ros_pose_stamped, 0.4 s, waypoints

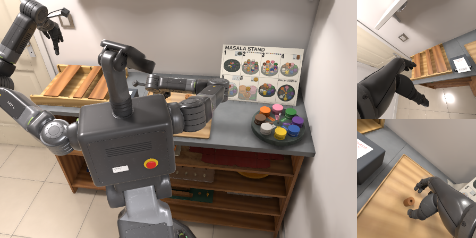R 507 -165 68, 0 0 -100, 90 -44 0, 59, tips 15 10 124, 24 84 126, 6 84 125, -10 41 65, -22 40 59. L 494 244 465, 0 0 -100, -100 2 0, 96, tips 15 12 123, 21 -106 124, 4 -106 125, -13 -107 122, -28 -104 102. Base. Camera -759 -55 1053, 74 -12 -66, -20 -98 -5
right_pose: {position: {x: 0.5065, y: -0.1653, z: 0.0676}, orientation: {x: 0.848, y: 0.530, z: -0.002, w: 0.002}}
right_gripper: {position: 0.0587}
right_thumb: {thumb_x: 0.0150, thumb_y: 0.0099, thumb_z: 0.1244}
right_index: {index_x: 0.0239, index_y: 0.0837, index_z: 0.1258}
right_middle: {middle_x: 0.0065, middle_y: 0.0836, middle_z: 0.1253}
right_ring: {ring_x: -0.0098, ring_y: 0.0406, ring_z: 0.0654}
right_little: {little_x: -0.0215, little_y: 0.0395, little_z: 0.0591}
left_pose: {position: {x: 0.4941, y: 0.2435, z: 0.4652}, orientation: {x: -0.700, y: 0.714, z: -0.002, w: 0.001}}
left_gripper: {position: 0.0960}
left_thumb: {thumb_x: 0.0151, thumb_y: 0.0120, thumb_z: 0.1231}
left_index: {index_x: 0.0211, index_y: -0.1057, index_z: 0.1242}
left_middle: {middle_x: 0.0040, middle_y: -0.1062, middle_z: 0.1253}
left_ring: {ring_x: -0.0125, ring_y: -0.1069, ring_z: 0.1215}
left_little: {little_x: -0.0281, little_y: -0.1044, little_z: 0.1022}
base: {forward: 0.0000, left: 0.0000, turn_left: 0.000}

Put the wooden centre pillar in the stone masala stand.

right_pose: {position: {x: 0.5050, y: -0.1668, z: 0.0669}, orientation: {x: 0.848, y: 0.529, z: -0.001, w: 0.001}}
right_gripper: {position: 0.0586}
right_thumb: {thumb_x: 0.0149, thumb_y: 0.0102, thumb_z: 0.1244}
right_index: {index_x: 0.0238, index_y: 0.0836, index_z: 0.1258}
right_middle: {middle_x: 0.0065, middle_y: 0.0834, middle_z: 0.1253}
right_ring: {ring_x: -0.0098, ring_y: 0.0407, ring_z: 0.0647}
right_little: {little_x: -0.0213, little_y: 0.0394, little_z: 0.0585}
left_pose: {position: {x: 0.4942, y: 0.2436, z: 0.4649}, orientation: {x: -0.700, y: 0.714, z: -0.002, w: 0.001}}
base: {forward: -0.0001, left: 0.0000, turn_left: 0.000}
